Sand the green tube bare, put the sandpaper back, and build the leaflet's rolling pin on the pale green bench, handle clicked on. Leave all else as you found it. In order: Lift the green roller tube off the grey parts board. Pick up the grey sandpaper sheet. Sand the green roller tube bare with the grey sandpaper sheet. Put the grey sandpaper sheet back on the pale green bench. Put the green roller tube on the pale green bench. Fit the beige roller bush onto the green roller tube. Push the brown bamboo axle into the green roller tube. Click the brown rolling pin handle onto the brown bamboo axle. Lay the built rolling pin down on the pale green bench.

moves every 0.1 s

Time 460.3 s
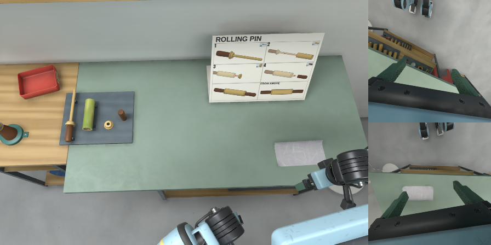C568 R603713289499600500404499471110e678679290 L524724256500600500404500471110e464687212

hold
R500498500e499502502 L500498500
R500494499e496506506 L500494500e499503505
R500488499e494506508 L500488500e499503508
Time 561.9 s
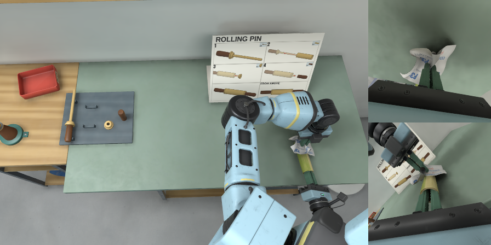C568 R621762312493520598585553496007e668743196 L618761336502598481600500508003e543690336

R501500500500500504500 L500501474
R501500500500501504500 L502497454
R501500500500501503500 L502497453
R501500501500501502500 L500500469
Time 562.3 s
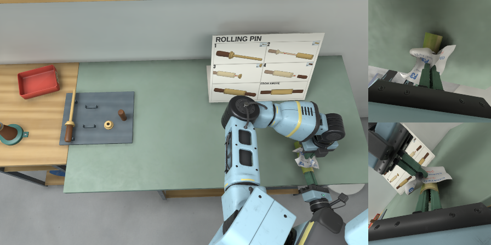C568 R621762312492519598582557495007e668743195 L619758320502598482600499507003e543690336

L499503487
hold
hold
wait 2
R501499502499500502500 L499501478e504499500
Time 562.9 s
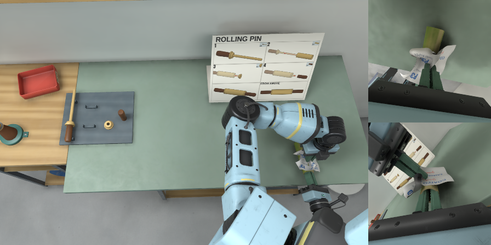C568 R621762312492519598582557495007e667743194 L620758319502598482600499508003e544691336

R501499502499501503500 L500499465
R501500502499501503500 L499503489
R501499502499501504500 L497510524
R502499502499501504500 L495513544
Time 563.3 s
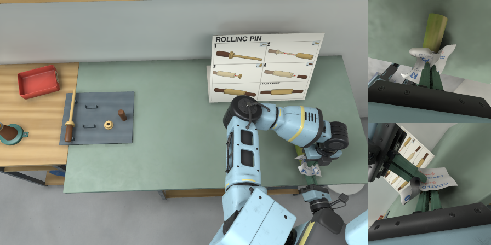C568 R621762312492519598579561494007e667744194 L620757316502598481600499507003e544690336

R501500501499501503500 L495514548
R502500500500501503500 L495515548
R502500500500501504500 L495514541
R501499500500501504500 L497508509
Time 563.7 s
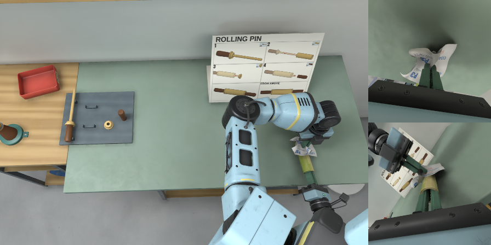C568 R622762312492519598576565494007e666744194 L619760333502598481600500507003e544690336

R501500500500501503500 L500501474
R501500500500501503500 L502497454e500499501
R501500501500501504500 L502496449
R501500501500501504500 L502496449
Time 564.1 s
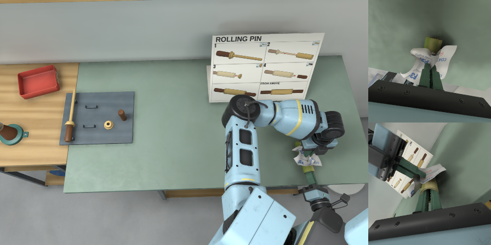C568 R622762312492519598572569493007e666745193 L620758321502598482600500508003e544690336

R501499502499502503500 L501497456
R501499502499502503500 L499503489
R501499502499501504500 L497510523
R501499502499501504500 L496513544
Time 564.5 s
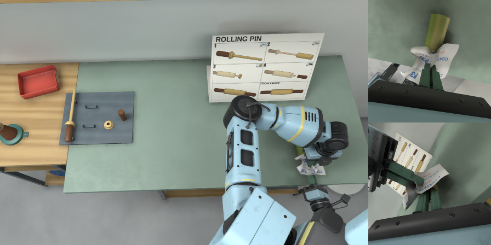C568 R622762312493518598568573492007e664745192 L620757314502598482600499507003e544690336

R500499501499501504500 L496515548
R500499500499501504500 L496515547
R501500500500501504500 L496514541
R501500500500500503500 L498508508e501500500
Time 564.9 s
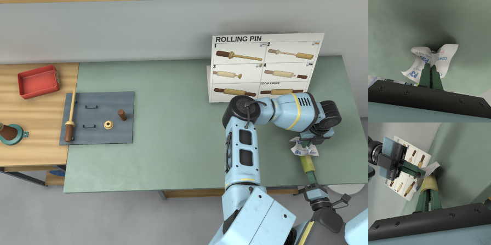C568 R623762312493519598563577490007e664745192 L619761335502598481600500507003e544690336

R501500500500500503500 L500501474e499499500
R500500500500501504500 L502498454e500501500
R500500501500501504500 L502497449e503503499
R500500501500501503500 L502497449e506504498
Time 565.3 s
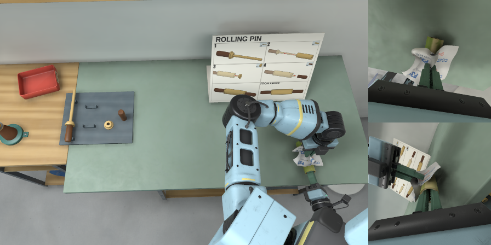C568 R623762312493519598559580489007e663746191 L620758321502598482600500508003e544690336

R500499501499501503500 L503497456e508503498
R501499502499501504500 L501503488
R501499502499500504500 L499510523
R500499502499500503500 L497513544
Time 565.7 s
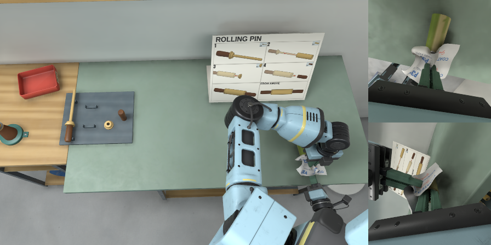C568 R623762312493518598554583489007e662746190 L621757316502598481600499507004e545690336

R499499501499501503500 L496514548
R499499500499501504500 L496515548
R500500500499500504500 L496514542
R500500500500500504500 L498508508
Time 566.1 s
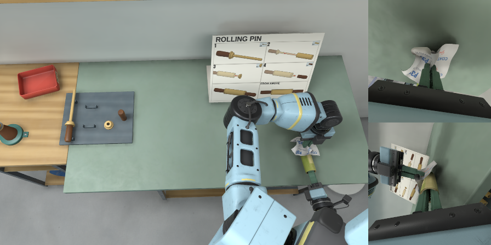C568 R624762312493520598550586486007e662746190 L620761335502598481600500507003e545690336

R500500500500500504500 L500501473
R500500500500500503500 L502497453e500500500
R501500501500500503500 L502496449e504500500
R501500502500500504500 L502496449e507502499
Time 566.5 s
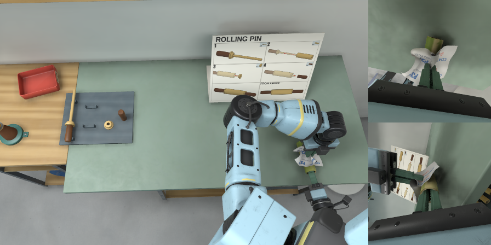C568 R624762312493519598546588486007e661747189 L621758321502598482600499508003e545690336

R501500502500501504500 L502498457e508503498
R501499502499501504500 L500503489
R501499502499501504500 L498509523
R501499502499500503500 L496513544
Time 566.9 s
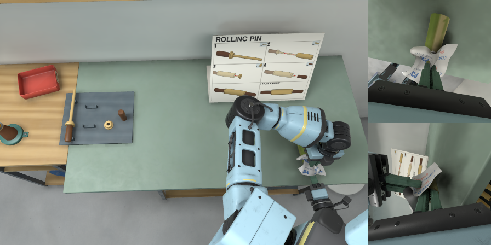C568 R624762312493519598540591486007e659747189 L622757316502598481600499507003e546690336

R501499501499500503500 L495515548
R501499500499501504500 L495515548
R501500500499501504500 L496514542
R501500500500501504500 L498508509
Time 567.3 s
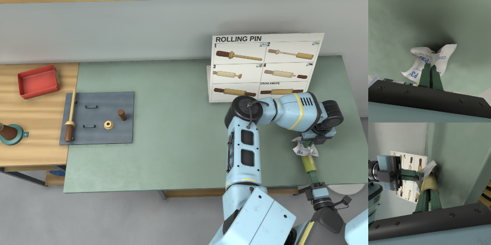C568 R624762313492520598535592484007e660747189 L621761335502598480600499507003e546690335

R501501500500501504500 L500501474
R501500500500501503500 L501498454e500499501
R501500500500501503500 L501497452
L500500469
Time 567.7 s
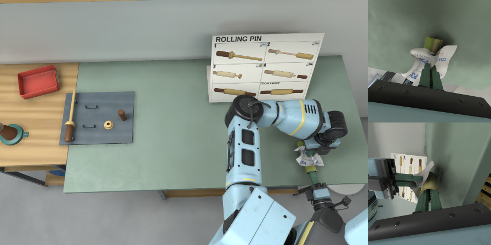C568 R624762312492519598530594485007e658748188 L622758322502598482600499508003e546690336

hold
L499505496
L499505497
hold
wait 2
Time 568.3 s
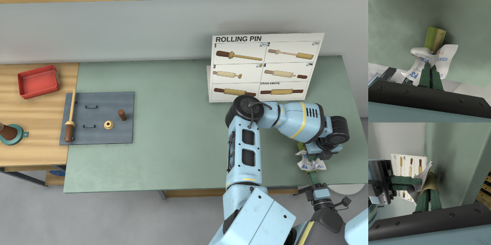C568 R624762312492518598530594485007e658748187 L622758319502598482600499508004e546690336

R501499502499501502500 L500501478
R501499502499501503500 L501498465
R501500502499501503500 L500502489
R501500502499501503500 L498509524
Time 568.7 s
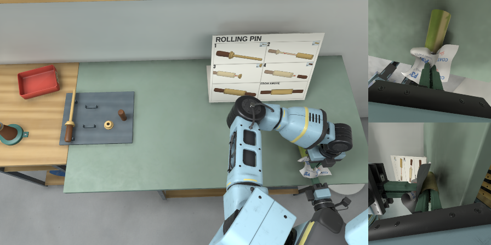C568 R625762312492519598526595484007e658748187 L623756312502598481600499507003e547690336

R501500503499501504500 L497512545
R501500501499501504500 L496513548
R501500500499501504500 L496514548
R501500500499501503500 L496513542
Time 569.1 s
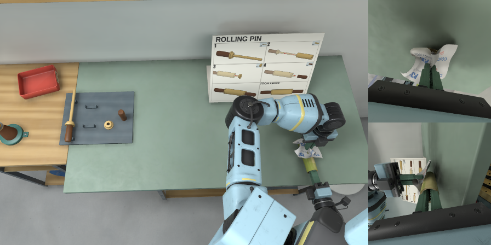C568 R625762313492519598519597483007e657748188 L622760334502598481600500507003e546690336

R501500500500501503500 L498506508e501499500
R501500500500501504500 L501500473
R501500500500501504500 L502496454
R501500500499501504500 L502495450
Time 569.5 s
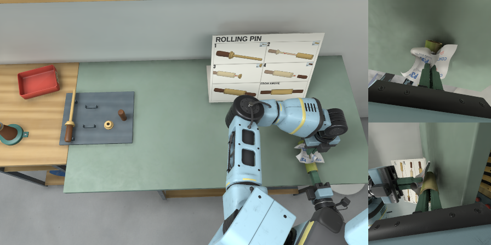C568 R625762312492519598514597483007e656748187 L622758324502598482600500508003e546690336

R501500501499501503500 L502496451
R501500501499501503500 L502497458
R501500501499501504500 L500503488
R501499502499501504500 L498509524
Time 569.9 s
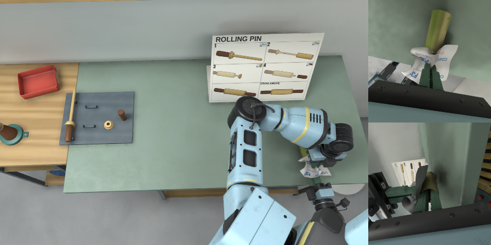C568 R626762312492518598508598483007e655749186 L623757314502598482600499507003e548690335

R501499502499501504500 L497512544e495498501
R501499501499501504500 L496513548
R501499500499501503500 L496514548
R501500500499501503500 L497513541
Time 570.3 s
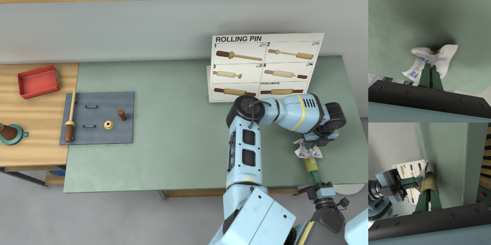C568 R626762313492519598503598481007e655749186 L622760334502598481600500507003e547690336

R501500500500501504500 L499507509
R501501500500501504500 L501500474
R501500500500501503500 L502496453
R501500501499501503500 L503495449
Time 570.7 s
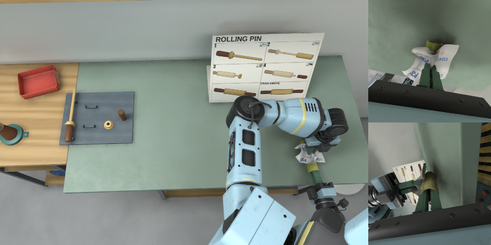C568 R626762312493519598497598481007e654749186 L623758324502598482600500508003e547690335

R501500501499501504500 L504495450e507500499
R501500501499501504500 L503497457e508500499
R501500501499501504500 L500503489e503501499
R501500502499501503500 L498509524e497502500
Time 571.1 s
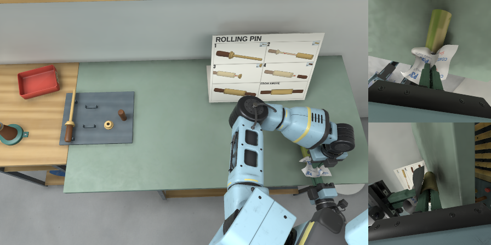C568 R627762312492518598491598481007e653749185 L624757314502598482600499507003e549690335

R501499502499501503500 L497512545e495501500
R501499501499501504500 L496513549e497502500
R501499501499501504500 L496514548e500502500
R501500500499500503500 L496512540
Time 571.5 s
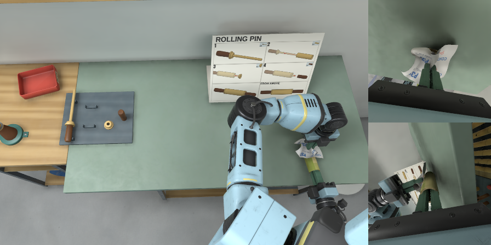C568 R627762313493519598486597480007e653749185 L623760334502598481600500507004e548690335

R501500500499501503500 L498506508
R500500500500501504500 L501500474
R501501500500501504500 L502496454
R501500500500501504500 L502496450
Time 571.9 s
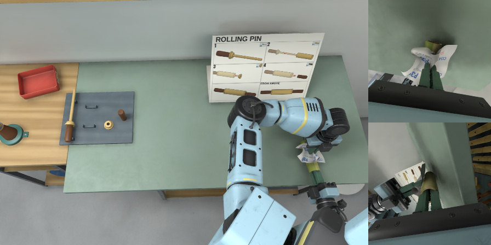C568 R627762312492519598481596480007e653750185 L624758324502598482600499508003e548690335

R501500501499501504500 L502495450
R501500502499501504500 L501497457
R501500502499501504500 L500503489
R501500502499501503500 L498509524e498499500
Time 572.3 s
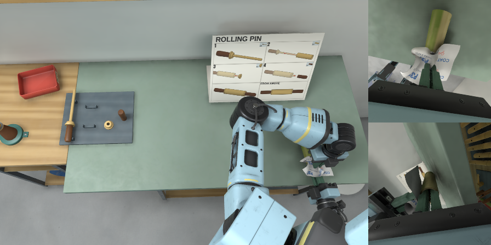C568 R627762312492518598475595481007e652750184 L625756312502598482600499507004e550691335

R500499502498501503500 L497512544e496498501
R500499501498501504500 L496513548e498500500
R501500500499501504500 L496514548e500502499
R501500500499501504500 L497513541
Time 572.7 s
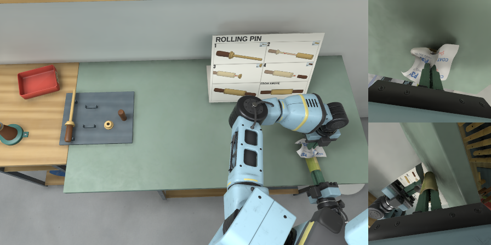C568 R628762313493519598469593480007e651750185 L624760334502598481600500507003e549690335

R501500500500501504500 L499507508
R501501500500501503500 L501500474
R501500500500501503500 L502496454
R501500500499501504500 L502496453
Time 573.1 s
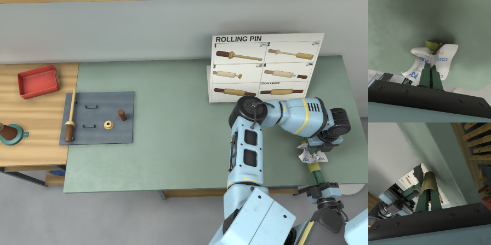C568 R628762312493519598464591480007e651750184 L625758324502598482600499508003e549690335

L501499470
L499503487
R500500502 L499504496
hold
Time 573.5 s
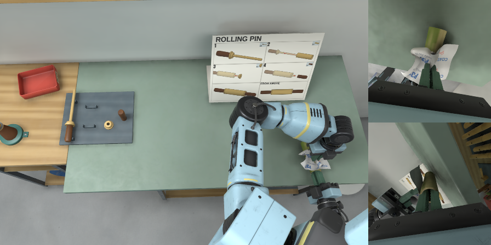C568 R628762312493519598463591480007e650750184 L625758319502598482600499508003e549690335

hold
hold
hold
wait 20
R500500502499500501500 L500501480
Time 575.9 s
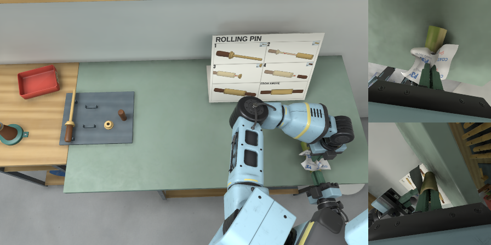C568 R628762312493519598463591480007e650750184 L625757319502598482600500508003e550690335

R501500502499500503500 L501498466
R501500502499500504500 L500502489e503499500
R501500502499501504500 L498509523
R501499502498501503500 L497513545
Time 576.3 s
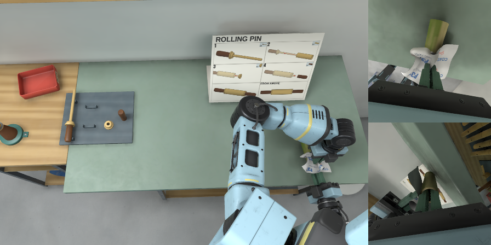C568 R628762313493518598457588480007e649750184 L626758319502598481600499507003e550690335

R501499501498501503500 L496513548
R501500500499501503500 L496514547
R501500500500501504500 L497513541
R501500500500501504500 L499506508
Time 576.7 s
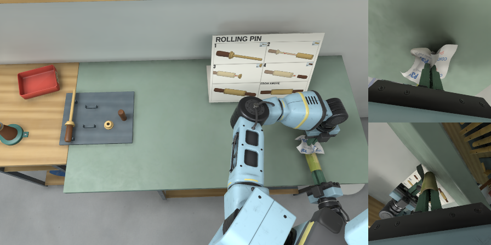C568 R629762313493519598453586480007e650750184 L625761337502598481600500508003e550690335

R501500500500501504500 L501500473
R501500500500501503500 L502496454e500499501
R501500500499501503500 L503495450e503499500
R501500501499501504500 L503495450e506501499
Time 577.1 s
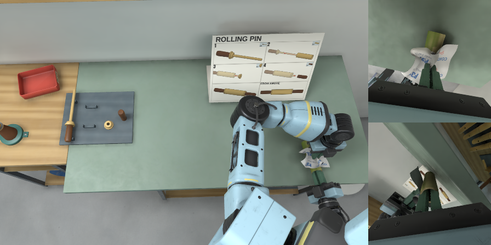C568 R629762313493519598449583480007e649750184 L626758321502598482600499508003e550690335

R501500502499501504500 L502497457
R500500502499501504500 L500503489
R500500502499501504500 L499509523
R500500502499501504500 L497513544
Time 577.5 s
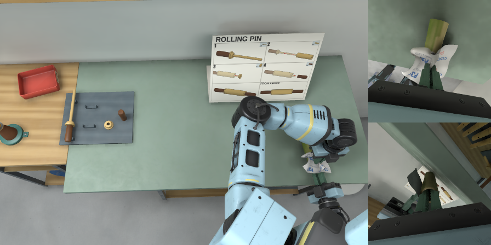C568 R629762313493518598443580481007e648750184 L627757319502598481600500507003e551690335

R500500501498501503500 L496514548
R500499500498500503500 L496514548
R501500500499500504500 L496513541
R501501500500501504500 L499507509
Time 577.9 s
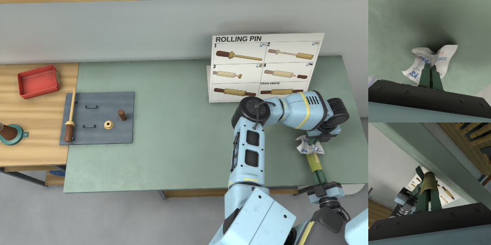C568 R630762313492519598438576481007e649750184 L626761337502598481600500508003e551690335

R500500500500501503500 L501500473e499499501
R500500500499501503500 L503496454e500498501
R501500501499500504500 L503495450e502500499
R501500501499500504500 L503495450e505502498
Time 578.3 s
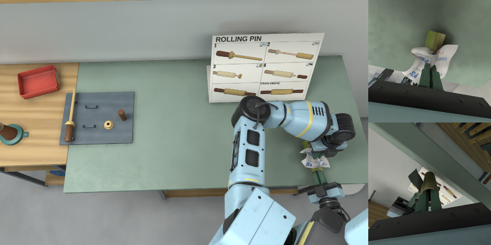C568 R630762313493519598434573481007e647751183 L627757319502598482600499508003e551689335

R501500501499500504500 L503497457
R500500501499501503500 L500503489
R501500502499501503500 L498509523
R501499503498500503500 L496512544
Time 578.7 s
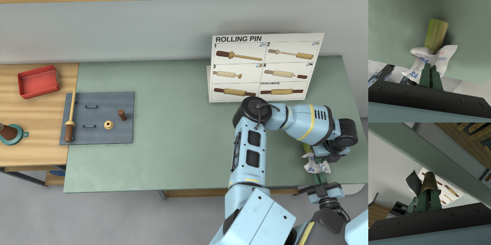C568 R630762313493518598430570482007e646751183 L628757317502598481600499507003e552690335

R501499501498500504500 L496513548
R501500500499501504500 L496514548
R501500500500501504500 L497513541
R501500500499501503500 L498506509
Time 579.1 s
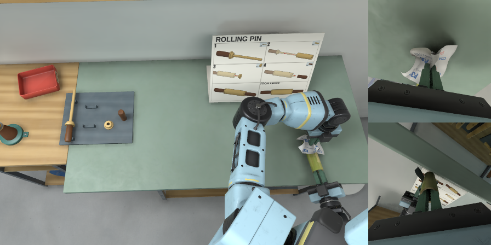C568 R630762313492519598426565482007e647751184 L627761336502598481600500507003e552691335

R501500500499501503500 L501499473e498498501
R501501500500501504500 L503496455e500498501
R501501500500501504500 L503496451e502500500
R501500501499501504500 L502495450
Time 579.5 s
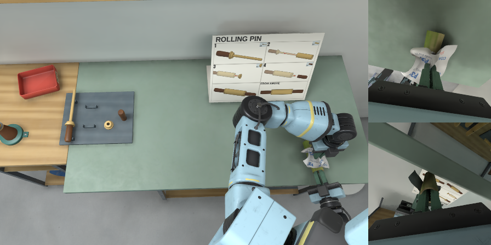C568 R630762313492518598423561483007e646751183 L628758319502598482600499508003e552689335

R501500501499501504500 L501496456
R501500501499501504500 L500502488
R501499501498501503500 L499509525
R501499502498501503500 L497512545
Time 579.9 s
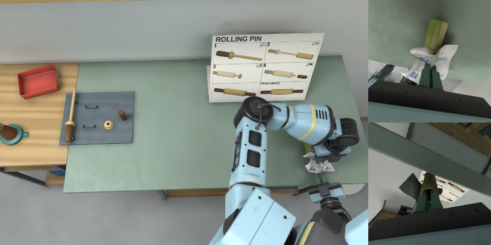C568 R631762313493519598419556483007e646751183 L629757319502598481600500507003e553690335

R501500501499501503500 L496514548
R500500500499501504500 L496514547
R500500500499501504500 L497512540
R500500500499501504500 L499506509
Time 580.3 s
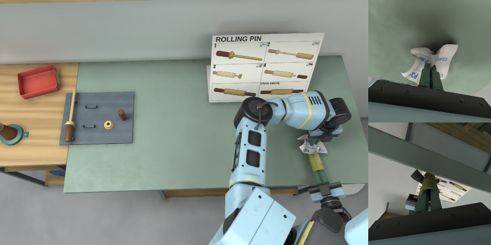C568 R631762313493519598416551484007e645751183 L627761337502598481600500508003e553691335

R501500500499500503500 L501500473e499498500
R501501500500500503500 L503496454
R501501500500501504500 L503496453
R500500501 L501499470
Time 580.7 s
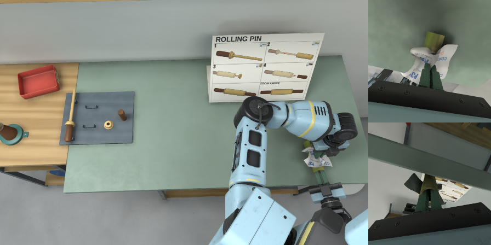C568 R631762313493518598413547485007e645751183 L629758321502598482600499507003e553690335

hold
hold
hold
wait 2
R500500502499500501500 L501500479
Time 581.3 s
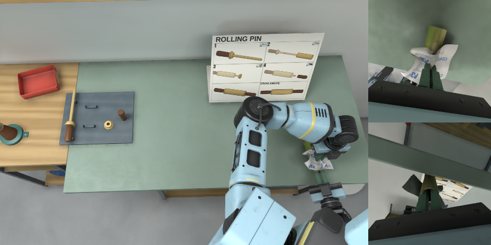C568 R631762313493518598413547485007e644751183 L629758319502598482600500508003e553690335

R501500502499500503500 L502498466
R501500501499500504500 L501502489
R501499502498501503500 L498509524
R501499502498501503500 L496512544
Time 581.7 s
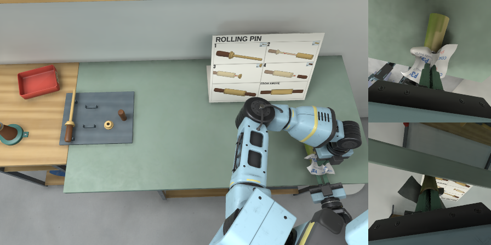C568 R632762313493518598411543485007e644751183 L630757317502598482600500507003e554690334

R501500501499501504500 L496514548
R501500500499501504500 L497514549e501500500
R501500501499501504500 L497513541
R501500501499500504500 L498507508
